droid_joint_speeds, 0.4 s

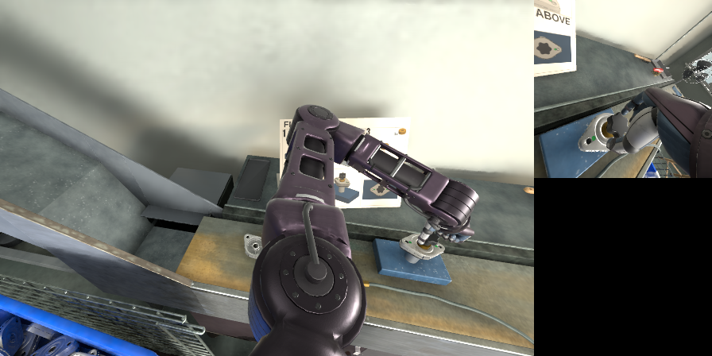R joints 97 78 97 122 -48 -62 -72, -211 -479 129, -1 0 -100, -79 -62 0, 30, tips 12 10 104, 13 68 106, 6 37 63, -8 34 55, -18 33 50. Torso joints 597. Base. Head -72 42. Camera 75 -83 580, 23 -70 -67, -95 -31 0

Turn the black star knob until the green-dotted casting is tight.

[0.00, 0.00, 0.00, 0.00, -0.01, 0.00, 0.01, 0.84, 0.001, 0.030, 0.000, 0.000, -0.030, 0.000, 0.000, 0.000, 0.000, 0.000, 0.000, 0.000, 0.000, 0.000, 0.000, 0.000, 0.000, 0.000, 0.000, 0.00, 0.00]
